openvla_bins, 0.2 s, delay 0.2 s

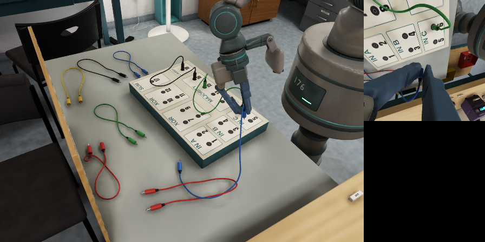R 174 -34 760, 30 81 50, 95 -27 -14, 10. Base. Camera 1402, 3 -72 -70

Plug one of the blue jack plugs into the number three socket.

124 137 141 123 116 130 1 128 128 128
